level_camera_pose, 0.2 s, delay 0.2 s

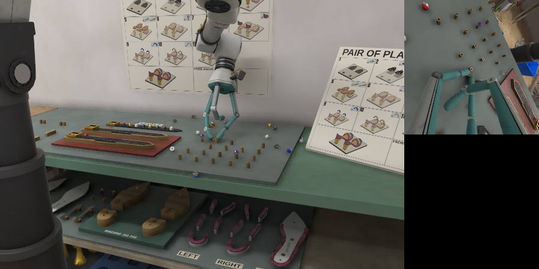R 25 333 1048, -18 82 -55, -97 -24 -4, 33, tips 0 -11 200, -38 -22 123, -11 6 200. Base. Camera 361, -1 30 95, 100 3 0
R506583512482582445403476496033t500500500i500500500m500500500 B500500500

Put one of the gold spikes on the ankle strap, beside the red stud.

R505581515511593465403517517018t500504499m504495498
